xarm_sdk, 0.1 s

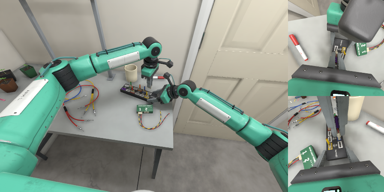R 640 38 21, 26 76 -60, 95 -32 0, 64. L 665 58 89, 1 1 -100, -95 32 -1, 6. Camera 134 11 531, 70 10 -71, 15 -99 0
right.set_servo_cartesian([640.5, 38.0, 21.4, 179.8, -52.9, 71.4])
right.set_gripper_position(496)
left.set_servo_cartesian([665.2, 57.9, 88.8, -179.6, 0.5, -108.4])
left.set_gripper_position(50)

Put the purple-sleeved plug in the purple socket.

right.set_servo_cartesian([639.2, 37.4, 9.9, 179.9, -51.8, 71.4])
right.set_gripper_position(420)
left.set_servo_cartesian([666.2, 57.6, 97.8, -179.8, 0.5, -108.4])
left.set_gripper_position(3)
